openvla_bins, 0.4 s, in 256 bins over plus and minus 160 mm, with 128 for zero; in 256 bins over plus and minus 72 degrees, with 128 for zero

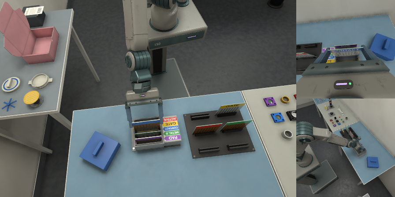R -7 87 657, 12 96 24, -99 12 0, 101. Camera 777, -5 -48 -88

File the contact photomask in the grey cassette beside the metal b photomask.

129 139 147 128 128 128 204
